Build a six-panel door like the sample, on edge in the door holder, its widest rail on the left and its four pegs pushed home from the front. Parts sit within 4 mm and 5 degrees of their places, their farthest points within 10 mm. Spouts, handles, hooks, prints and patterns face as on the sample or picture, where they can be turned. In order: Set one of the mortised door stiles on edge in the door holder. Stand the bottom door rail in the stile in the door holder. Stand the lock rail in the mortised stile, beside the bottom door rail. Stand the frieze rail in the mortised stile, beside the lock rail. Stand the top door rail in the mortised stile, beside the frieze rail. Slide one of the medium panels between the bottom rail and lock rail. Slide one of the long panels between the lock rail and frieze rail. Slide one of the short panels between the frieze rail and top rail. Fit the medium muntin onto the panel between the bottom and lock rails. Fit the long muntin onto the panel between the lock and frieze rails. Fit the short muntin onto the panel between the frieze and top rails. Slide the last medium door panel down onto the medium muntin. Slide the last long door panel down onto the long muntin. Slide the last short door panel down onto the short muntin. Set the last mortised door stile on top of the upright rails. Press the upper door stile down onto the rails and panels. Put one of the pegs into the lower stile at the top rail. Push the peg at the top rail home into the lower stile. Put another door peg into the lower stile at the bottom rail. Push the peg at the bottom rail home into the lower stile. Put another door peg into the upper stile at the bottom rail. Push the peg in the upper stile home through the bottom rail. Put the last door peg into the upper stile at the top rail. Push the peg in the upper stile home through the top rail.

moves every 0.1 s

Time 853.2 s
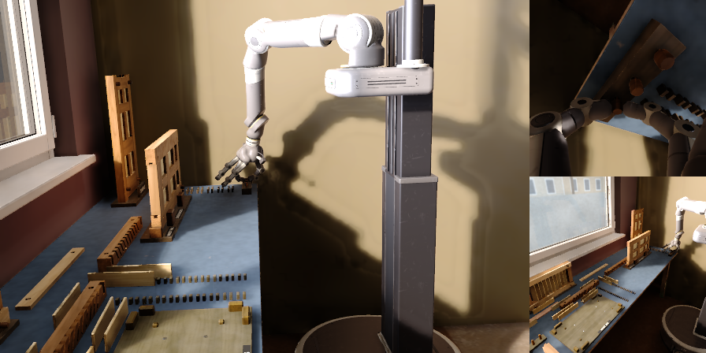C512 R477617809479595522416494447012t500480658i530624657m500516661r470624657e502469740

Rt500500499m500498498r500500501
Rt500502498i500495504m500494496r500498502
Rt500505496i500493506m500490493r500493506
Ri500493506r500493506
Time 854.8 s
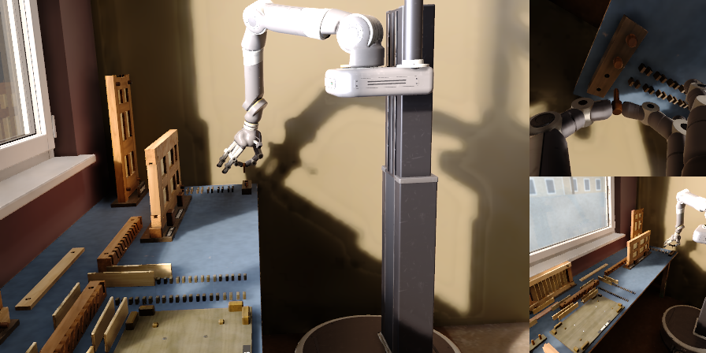C512 R475597805477595522412489455010t500481657i530599675m500514659r470598676e501450734

R486460473496515506500
R485463471495515507500
R485468469495515508500
R485475466495515508500e505471483
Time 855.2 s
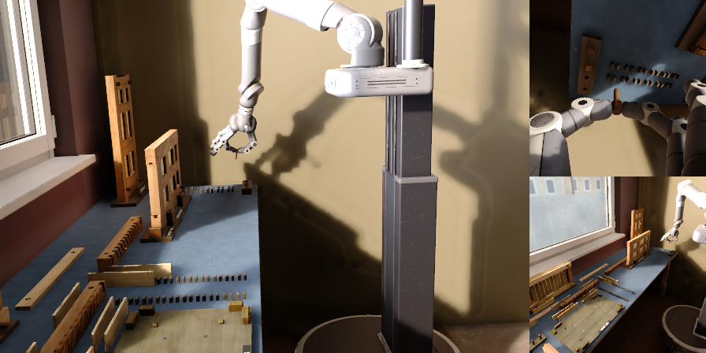C512 R469580791472593522405477477010t500481657i530599675m500514659r470598676e503432725

R486482464494514509500e504477484
R486487462494513510500e502482484
R486491461494513510500e499487481
R486494460494513510500
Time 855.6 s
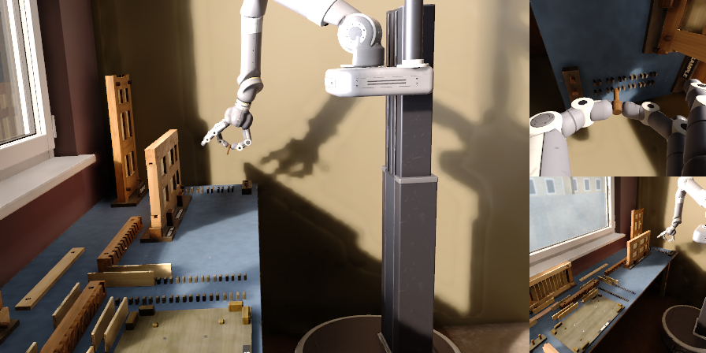C512 R463574774463591520408462501010t500481657i530599675m500514659r470598676e504424717

R486495460494512511500
R487496460494512511500
R487497461494512511500
R487500460493511512500
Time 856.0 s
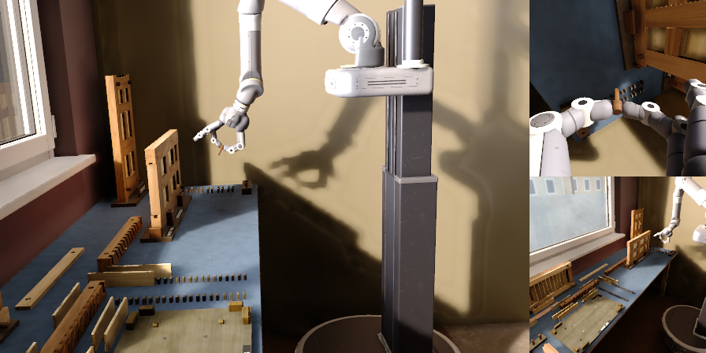C512 R457572756452585520417448522010t500481657i530599675m500514659r470598676e502421707

R488502459493510512500
R488504459492510512500e490507484
R488506459492510513500e489510486
R488508458492509513500
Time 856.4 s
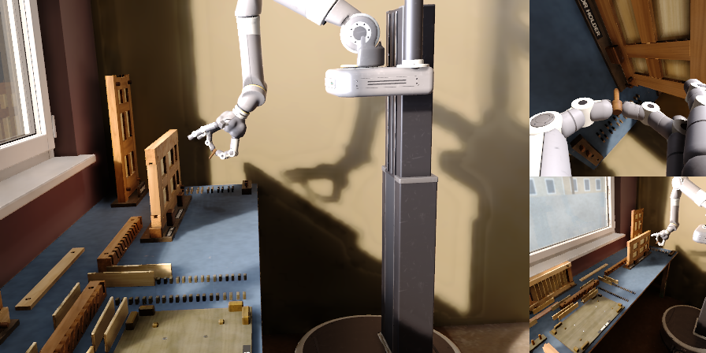C512 R451573737440578519433438542009t500482657i530599675m500514659r470598676e498424699

R488510459492509513500
R488510459492509513500
R488512457492508513500
R489514457491507514500
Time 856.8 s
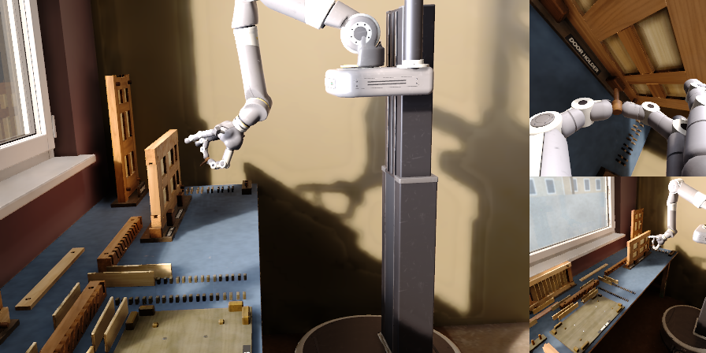C512 R446578718428567518453434558009t500482657i530599675m500514659r470598676e493433697

R489516457491507514500e484536497
R489519457491507514500
R488521455491506514500
R489524455491505514500
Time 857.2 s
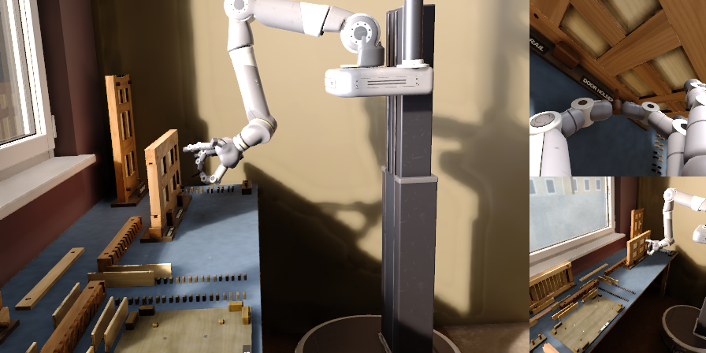C512 R442586698418554518473436572009t500482657i530599675m500514659r470598676e486451695

R490525457491504513500
R491527457492504513500
R491528457492503513500
R491529458492502513500
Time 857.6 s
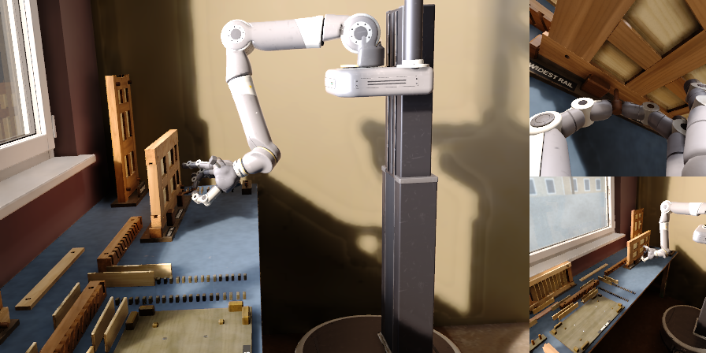C512 R438597679410540518491443581009t500482657i530599675m500514659r470598676e483476693

R491530459491503512500e504560485
R489527462492502511500
R484523468494501510500
R481516478495501507500
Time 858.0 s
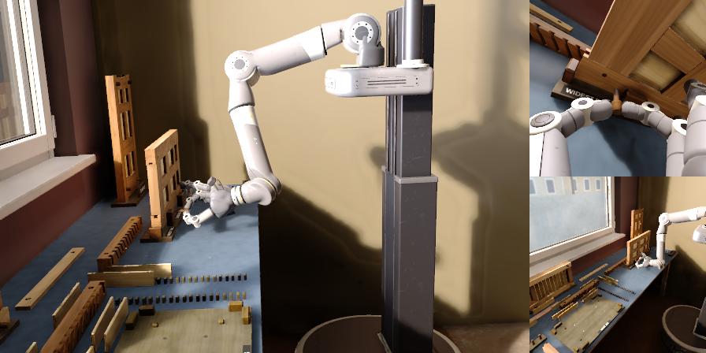C512 R433609662405526518504452588009t500482657i530599675m500514659r470598676e485500686

R482507489
R487501497
R494500500500499500500
hold
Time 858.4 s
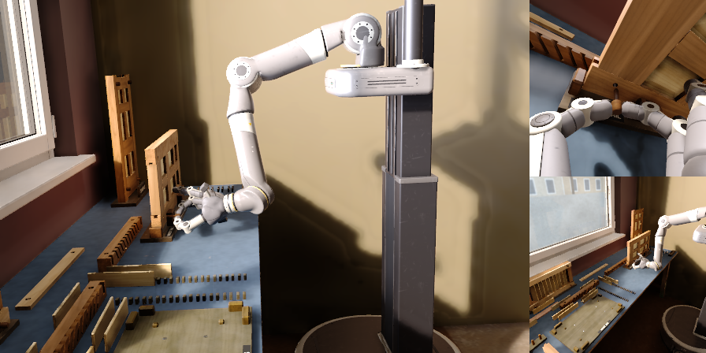C512 R427611659404524518505455589009t500482657i530599675m500514659r470598676e486503683

hold
R500499500
hold
Rt500508496i500501499m500487494r500501499
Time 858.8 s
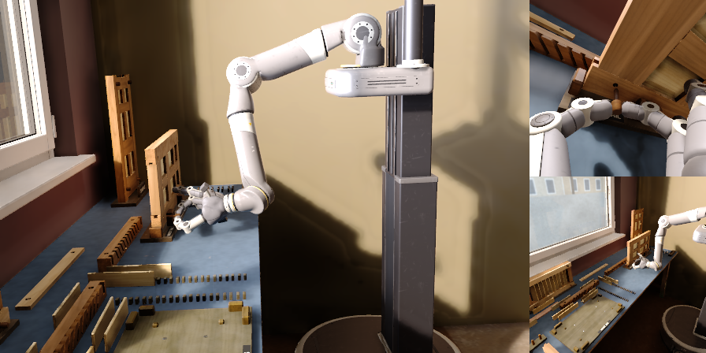C512 R427611659404524517505455589009t500482657i530599675m500514659r470598676e486503683

R497500500t500512493i500502499m500480489
R494500500499499499500t500513492i500501499m500479487
R493500500t500514492i500499500m500478487r500498500
R494499500500499500500r500497501
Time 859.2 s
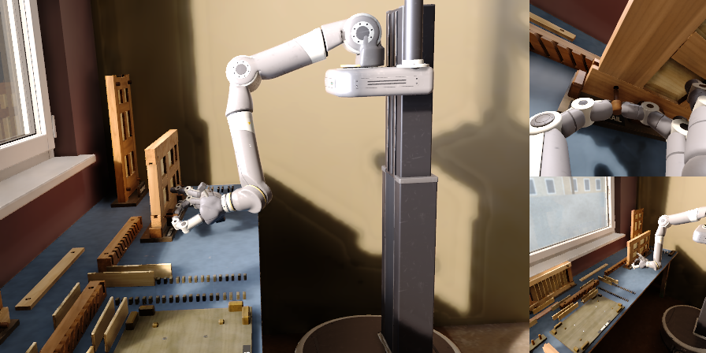C512 R425611659404525516504455589008t500482657i530599675m500513659r470598675e486501683

R495499500i500497501r500497501
R496499500i500496501
R496500500
R494500500
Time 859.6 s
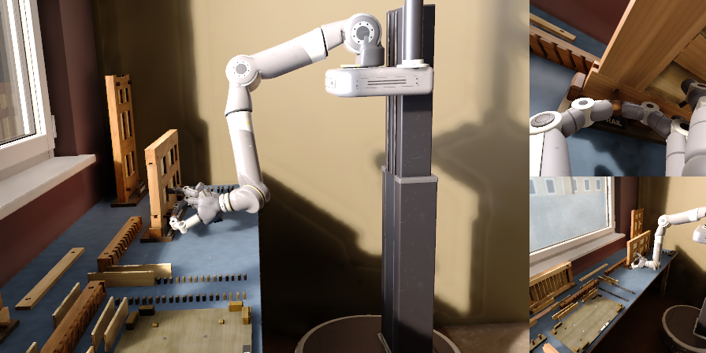C512 R423611659404524516503455589008t500482657i530595676m500514659r470595676e486501682

R493500500
R492499500
R491499500
R491499500
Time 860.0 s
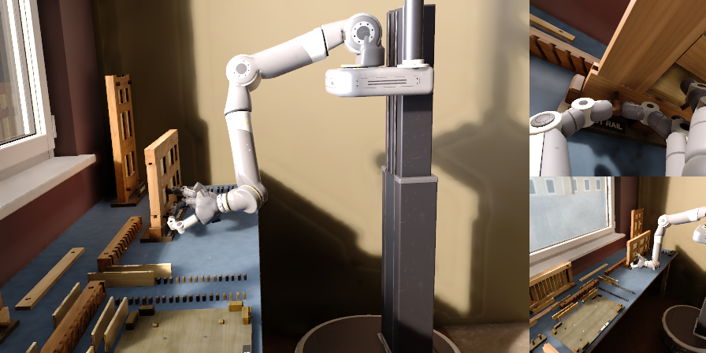C512 R422611659404525516503455589008t500482656i530594676m500514659r470595676e486501682

R491499500
R491499500
hold
R494499500
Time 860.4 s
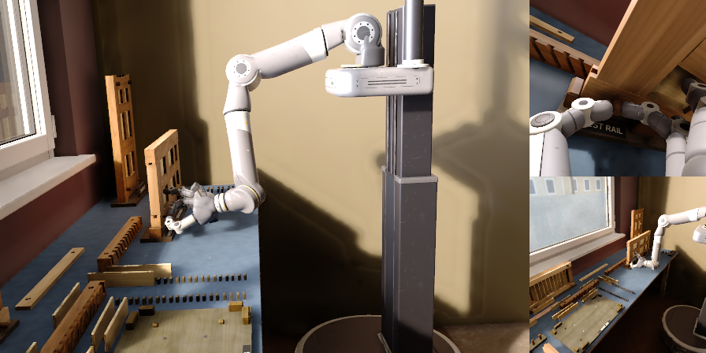C512 R420611659404525516503455589008t500482656i530595676m500514659r470595676e486501681

hold
hold
R499499500t500510495m500483491
R502499500t500504499m500493498
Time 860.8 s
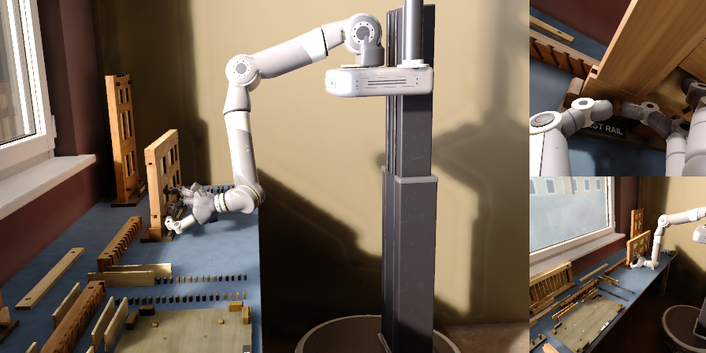C512 R420611659404524516504455589008t500482657i530595676m500514659r470595676e486501681

R504500500t500499500m500500501
R505500500t500498499m500501499
R510500500t500497499m500502499
R515500500500501500500t500496499m500503499
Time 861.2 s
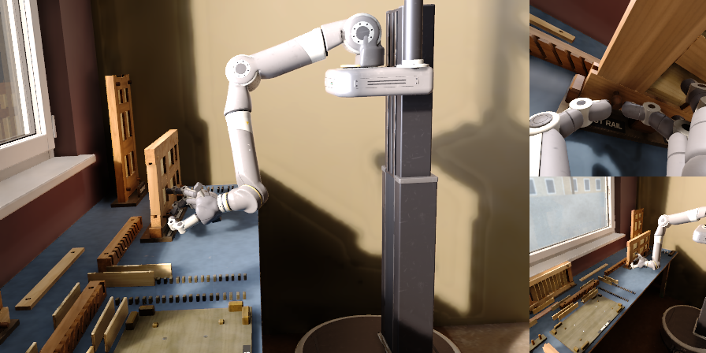C512 R423611659404524516503455589013t500479657i530595676m500516660r470595676e486501682

R514500500501503501500i500513493m500506500r500514493
R509500500501503502500t500498501i500520489r500520489
R504500500501502502500r500520488
R502500500i500517489r500515489
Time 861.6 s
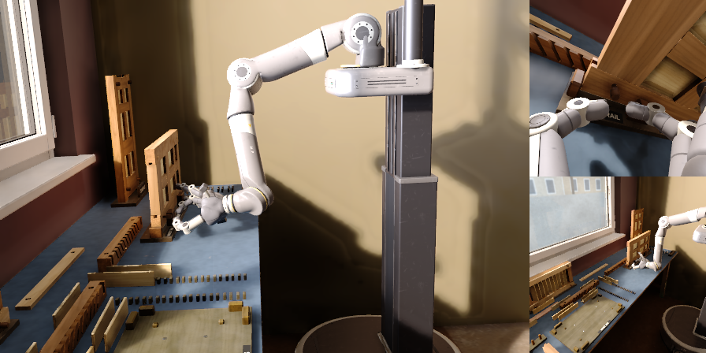C512 R427610659405522520508454588021t500476657i530613666m500521660r470615665e486504683

Ri500511492r500511491
Ri500509493
Rt500505500i500505496m500496500r500505496
Rm500495500
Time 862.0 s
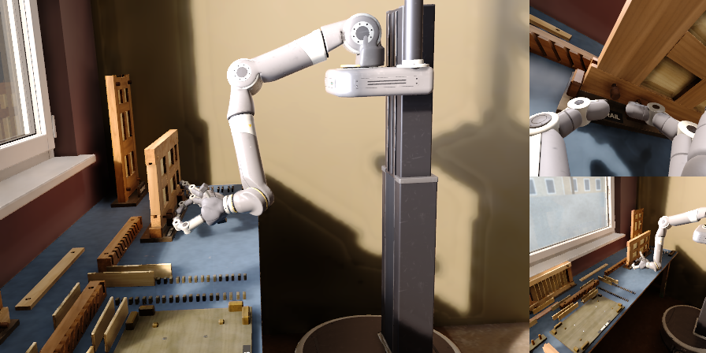C512 R427610659405522520508454588018t500478658i530624657m500520660r470625657e487504683

hold
Rt500504500m500495500
Rm500495500
Rt500503500m500495500
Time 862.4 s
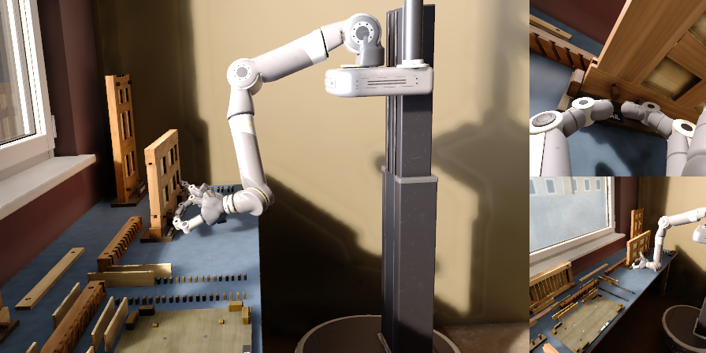C512 R427610659405522520508454588008t500482658i530624658m500514660r470625657e487504683

Rt500504500m500495500
Rt500504500m500495500
Rt500504500m500495500
Rt500504500
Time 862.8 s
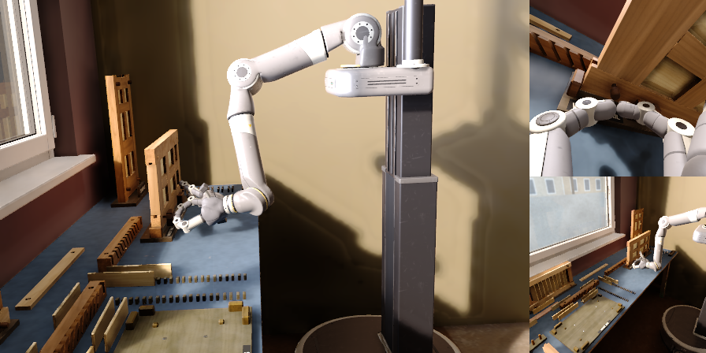C512 R427610659405522520508454588000t500487658i530623658m500508660r470625657e487504683

Rt500504500
Rt500502500m500499500
R499500500t500501498i500499500m500496498r500498502
R497500500t500501498i500497503r500495504
R495500500i500496503r500494505
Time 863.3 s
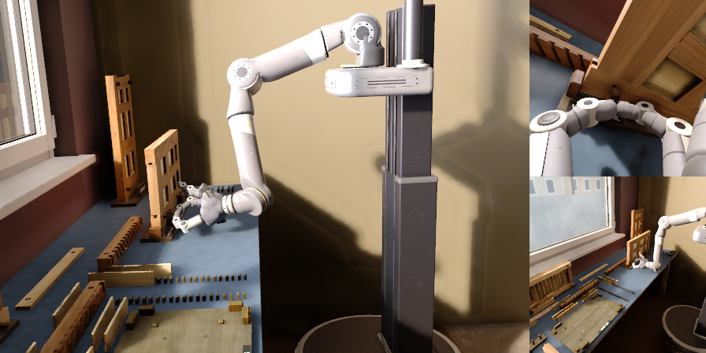C512 R426610659405522520508454588000t500487658i530620661m500507660r470621660e487504683

R495499500i500498502r500495504
R495499500i500498502r500494505
R493499500i500496503r500494505
R491499500i500498501r500495503
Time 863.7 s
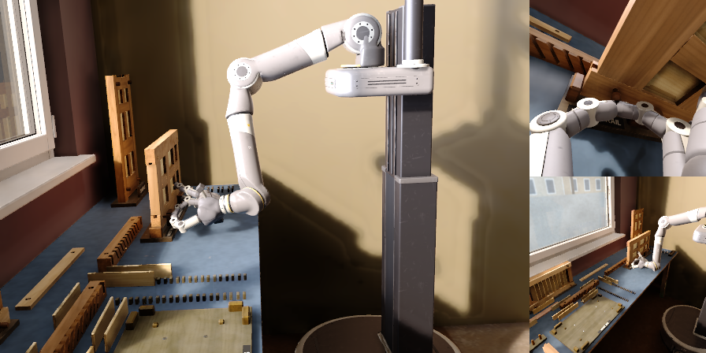C512 R424610659405522520508454588000t500488656i530615665m500507659r470615665e486504682

R489499501t500506497m500489494r500499500
R487499502t500511495i500502498m500482489r500499500
R486499502t500513493i500501499m500478486r500492505
R486498502i500499500r500492505
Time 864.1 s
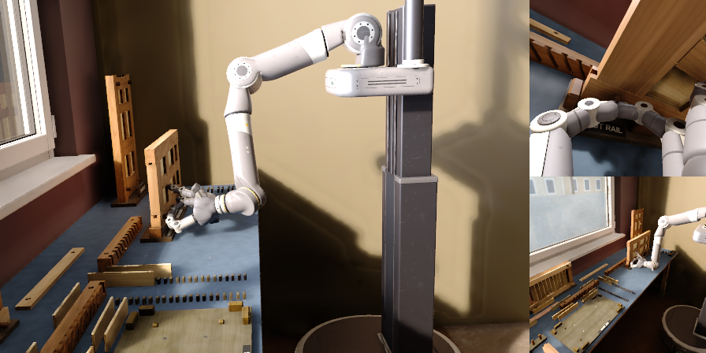C512 R420610659405522520508454588000t500490655i530609669m500506658r470610668e486503681

R487498502i500499500r500492505
R484498501r500492505
R482497501i500503498m500479488r500492505
R479497502t500511496i500504497r500492504
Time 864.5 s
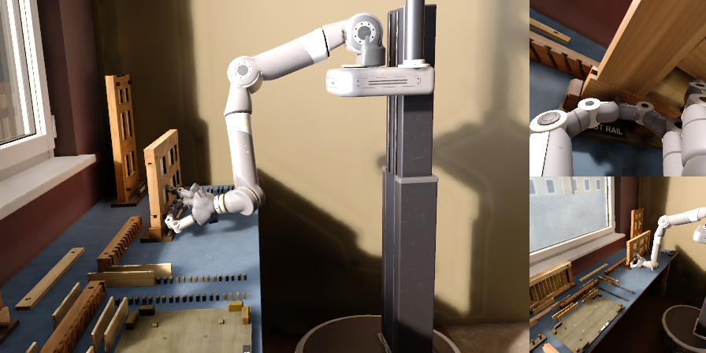C512 R420610658405523520507454589000t500490653i530604673m500507656r470600674e486503681

R477497502
R476496502
R476496502i500505497m500478490r500498501
hold
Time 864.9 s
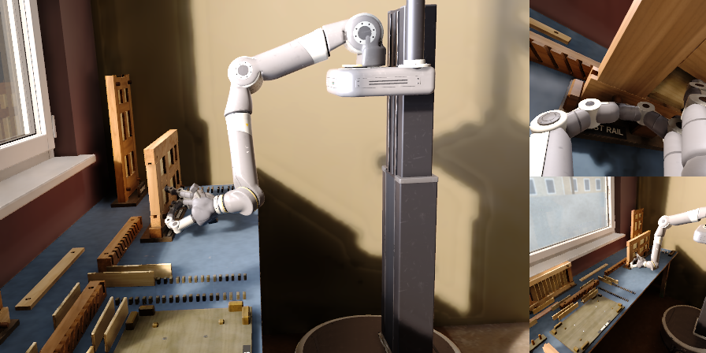C512 R420610658405523519507454589000t500491652i530604673m500508655r470596676e486503680

Rm500478491
hold
Rr500499500
hold
hold
R475496503
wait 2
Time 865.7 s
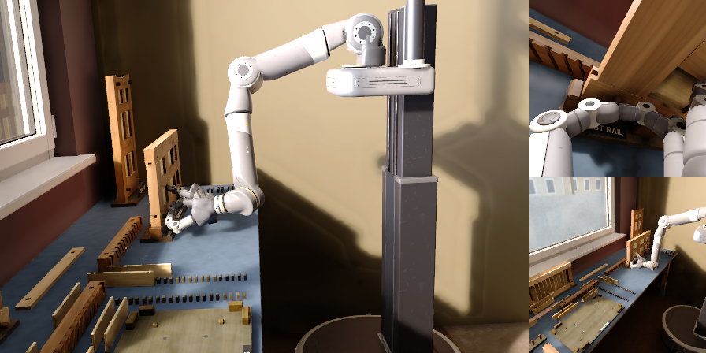C512 R419611658405523519507454589000t500491652i530608670m500508655r470594676e486503680

R483496502t500508499i500502499m500481493r500503499
R492496501t500499502i500505496m500493499r500514493
R502493499t500489505i500513490m500509504r500520489
R511487495t500486505m500514504r500521487e497491501
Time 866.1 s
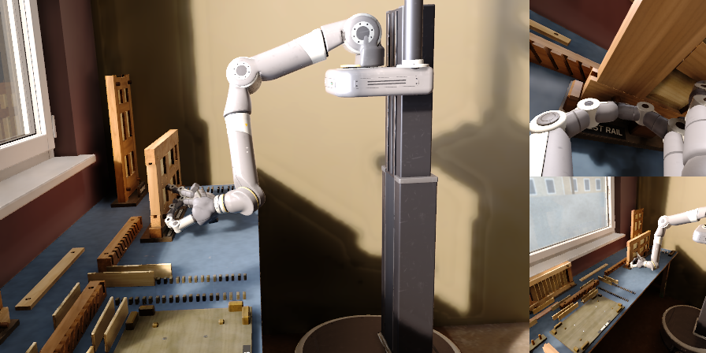C512 R420609658404522519508454588000t500488655i530610669m500508657r470606671e486502681

R516482491i500512490m500514503r500517488
R514476488500500500500i500506495r500512490
R510479490i500505496
R507484492
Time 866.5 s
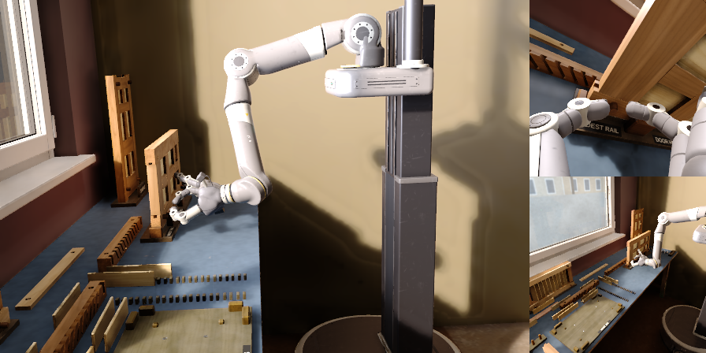C512 R426600654405522519507454589021t500477658i530619662m500521660r470623658e484496683

R504492496t500499500i500505496
R501497499i500504496
hold
Ri500503497
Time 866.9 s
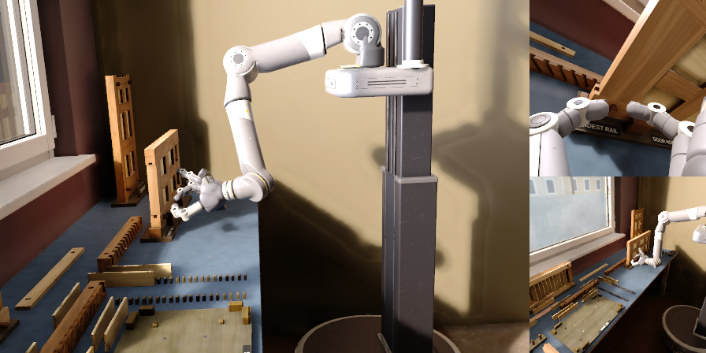C512 R427598653404522520508454588022t500476658i530621660m500522660r470624657e484494683

Ri500504496
hold
Rt500498503i500503497m500503502r500499501
Rt500483514i500496503m500517513r500491508
Rt500462521i500484511m500542520r500479515
Rt500445517i500475515m500556516r500473517
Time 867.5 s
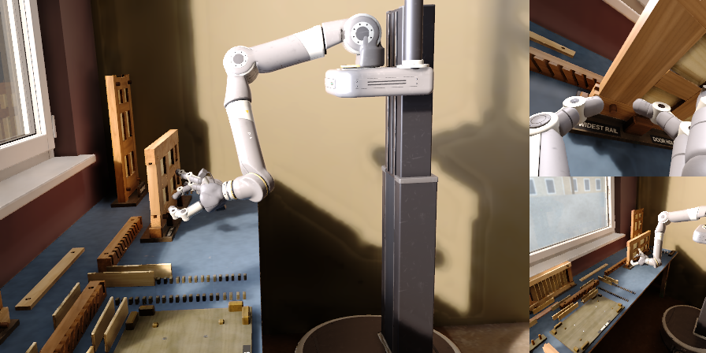C512 R427598653404522520508454588053t500462671i530614666m500539673r470616664e484495683

Rt500447506m500550505r500474514
Rt500466499i500491504r500484508
Rt500482496i500500499m500514497
Rt500492497i500503497
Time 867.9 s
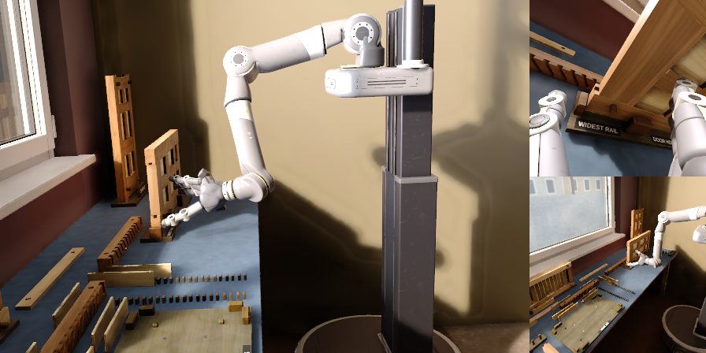C512 R427598653404522520508454588152t500412678i530589681m500588679r470592677e484495683

Ri500503497
R501499503501500499500t500505499i500494497m500491500r500491500
R502497507503501497500t500511499i500490497m500488500r500487500
R504494514506502494500m500489500r500488500
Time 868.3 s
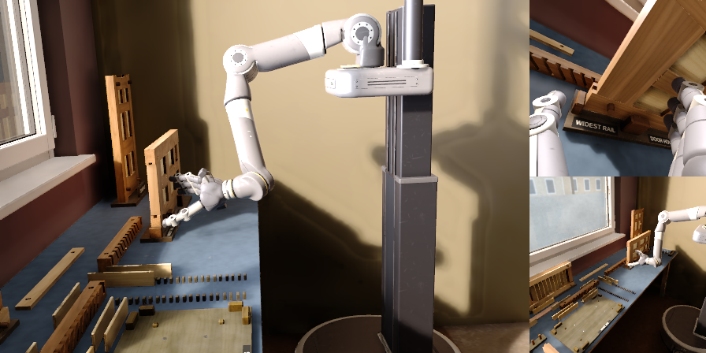C512 R428597654405523521507452587144t500415677i530582680m500582679r470582678e484493683

R507492520508502491500t500509499i500492498m500490499r500489499
R508489526510503489500t500507500i500489500m500489500r500488500
R510489530511504487500t500507500i500488500m500489500r500488500
R511490531511504486500t500507500i500488500m500488500r500488500
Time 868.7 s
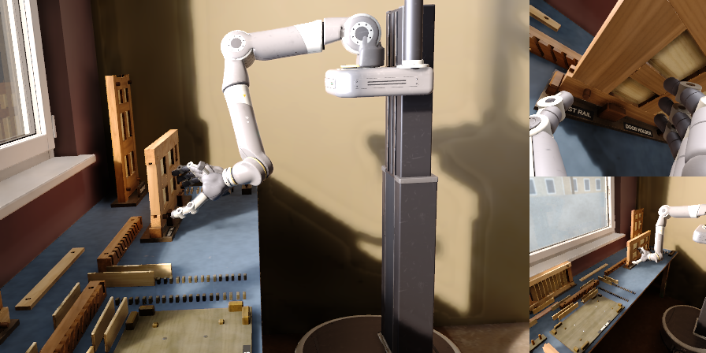C512 R431593666411534529502438579122t500424676i530570678m500569678r470568678e482480687

R513491533511504485500t500507500i500488500m500489500r500488500
R514492535511504485500t500508500i500488500m500489500r500488500
R515494536510504485500t500508500i500488500m500488500r500488500
R517495537509504484500t500509500i500488500m500488500r500488500e504473513
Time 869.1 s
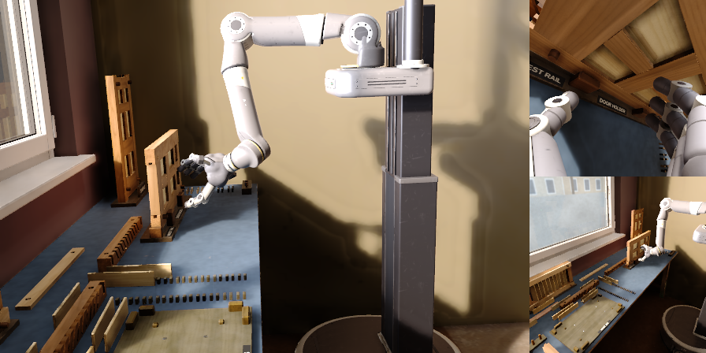C512 R437590681422547540490427567100t500432676i530556678m500556678r470554678e483466691

R518496538509504484500t500510500i500488500m500488500r500488500e505475515
R519496538508504484500t500511500i500488500m500488500r500488500e506477515
R521497539508504484500t500511500i500488500m500488500r500488500e507478517
R522497539507503483500t500511500i500488500m500488500r500488500
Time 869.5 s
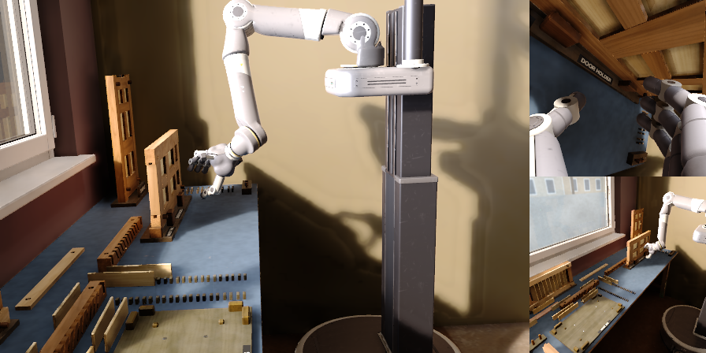C512 R446589699437558551475422558075t500443676i530542678m500541678r470540678e485456698

R524497539506503482500t500510500i500488500m500488500r500488500
R524497538504503483500t500511500i500488500m500488500r500488500
R526498538503503483500t500512500i500489500m500489500r500494500e511480519
R527497538502503482500t500512500i500495500m500494500r500495500e513481522
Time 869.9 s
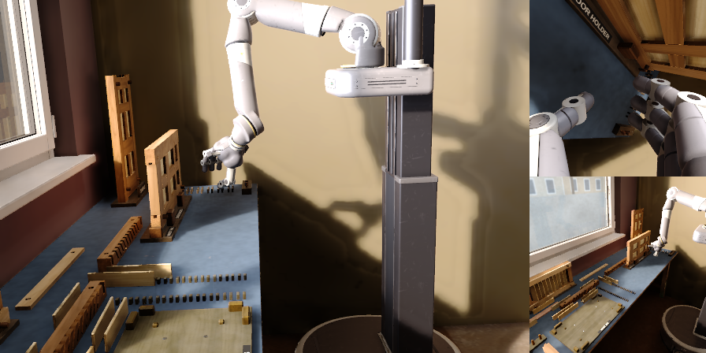C512 R457588717456568558457427553049t500455676i530528678m500527678r470527678e489446706

R527497537501503481500t500513500i500495500m500496500r500496500e514482521
R528498537500503481500t500513500m500498500e514483520
R528499538499502482500t500513500i500498500r500498500e515485521
R528499538497502482500t500506498i500496499m500496499r500496499e517486523
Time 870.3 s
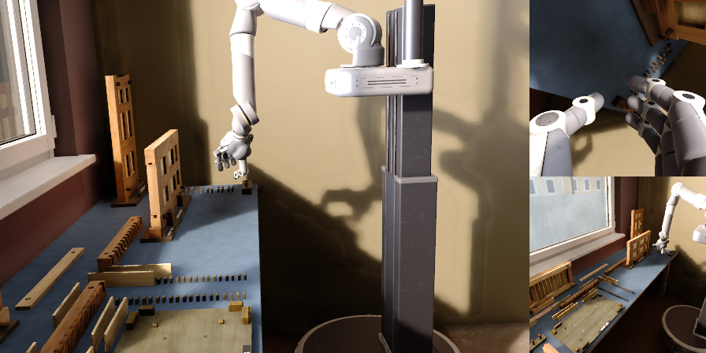C512 R470587734478577560440441554031t500469676i530523678m500524678r470523678e495439716

R528500537494502482500t500504500i500499500m500499500r500499500e519486525
R526500536492501483500t500503500i500501500r500501500e520488525
R524501536491500484500i500501500m500501500r500502500e521491526
R520503536490500486500i500501500e523496530
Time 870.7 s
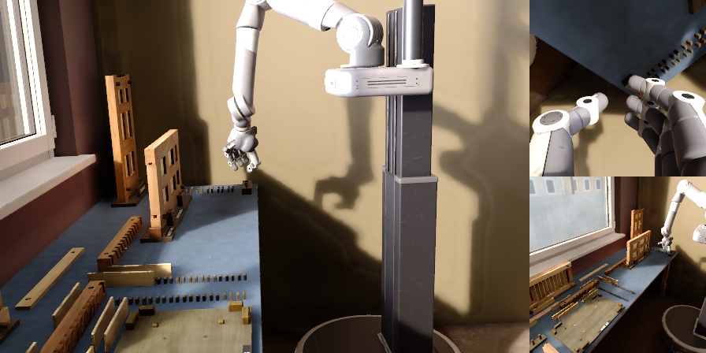C512 R481588751501585552428465560025t500474676i530523678m500522678r470523678e504434728

R514505538489499489500
R509507540487498492500
R503509543486497495500
R498512546487497497500e536521545
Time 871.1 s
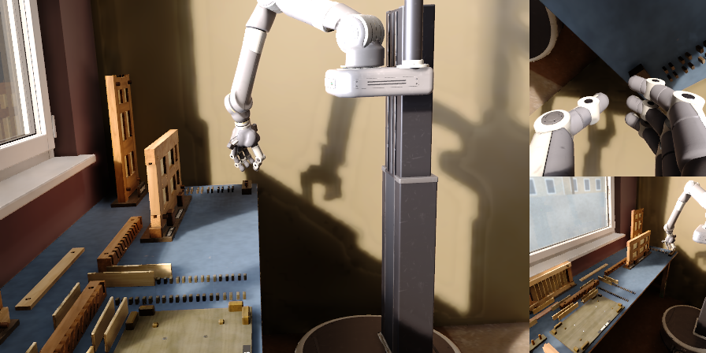C512 R485591768512593535423486563025t500475676i530523678m500523678r470523678e515436744

R493515548489497499500
R490518548491498502500
R488518544494498504500
R489516538496498504500
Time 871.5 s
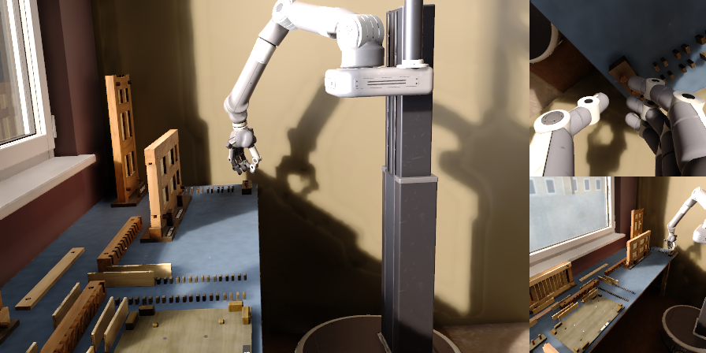C512 R480599789511597522422495562025t500475676i530523678m500523678r470523678e528451761

R491512528498499503500
R493508519
R496504509500499502500
R499501502
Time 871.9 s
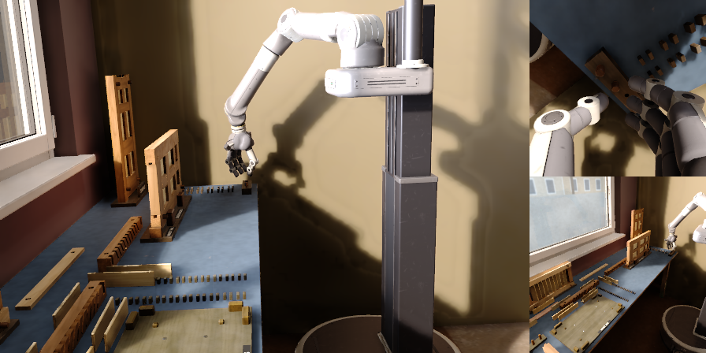C512 R477603798507598519421494562025t500475676i530523678m500523678r470523678e532459765

hold
hold
R500507499t500501500i500499500m500499500r500498500
R502514499t500504499r500499500
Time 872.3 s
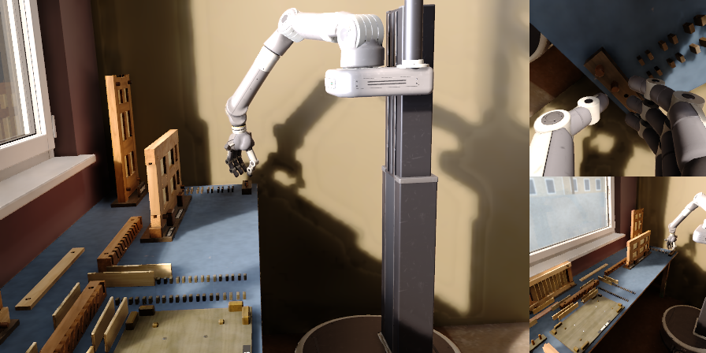C512 R477604798507598519421493561025t500475676i530523678m500523678r470523678e532460765

R502517499t500501500r500499500
R500516500500500501500
R500515500
R501513500
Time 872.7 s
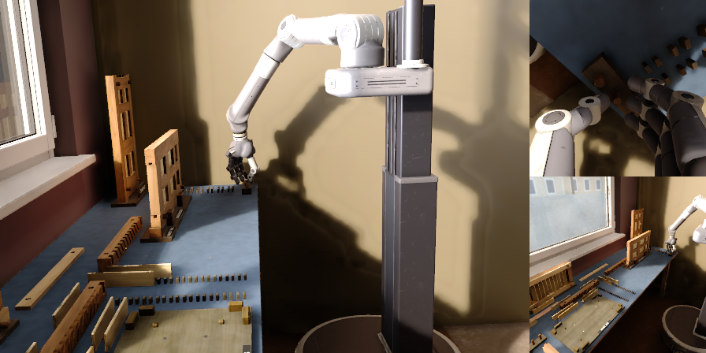C512 R478611798506598519421493561022t500476676i530522678m500522678r470522678e531466765

R500507500
hold
hold
Rt500504500i500496500m500496500r500497500
Rt500505500m500495500r500496500
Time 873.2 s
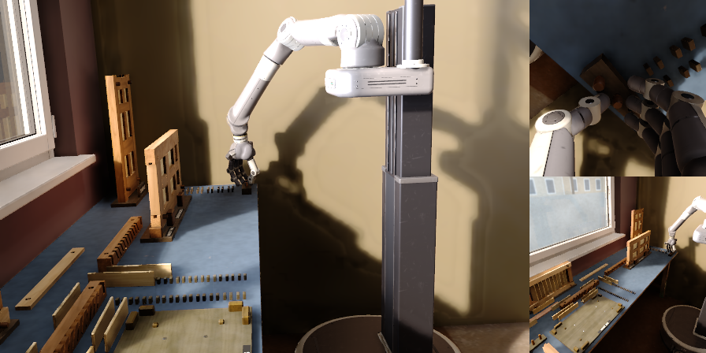C512 R478613798506598519421493561021t500477676i530521678m500521678r470522678e531467765

Ri500495500r500496500
Rt500505500i500495500m500495500r500496500
Rt500505500i500495500m500495500r500496500
Rt500500501i500495500m500499500r500496500
